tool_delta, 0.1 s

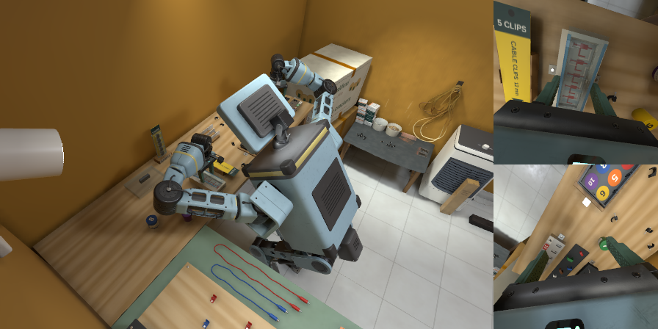R 172 821 1325, -1 100 -1, -96 -1 -28, 110. L -167 963 854, 4 100 -3, -56 0 -83, 58. Base. Camera 1827, 2 72 70, 100 -3 0

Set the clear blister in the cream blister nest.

R500500500 L499499505500501501498
